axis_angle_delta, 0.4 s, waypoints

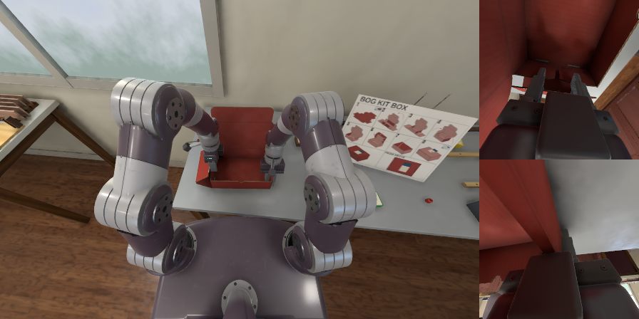R 335 -134 23, -36 0 -93, -1 -100 0, 14. L 399 110 87, 0 1 -100, -100 2 0, 53. Base. Head 0 57. Camera 11 0 712, 54 0 -84, 0 -100 0

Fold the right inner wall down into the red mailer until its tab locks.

right position: -0.1 0.0 -0.1; rotation: -0.03 1.00 0.08 1.6; gripper: 2.5
left position: 0.0 0.0 -0.2; rotation: -0.73 0.63 0.25 0.3; gripper: 5.3
base: 0.0 0.0 0.0
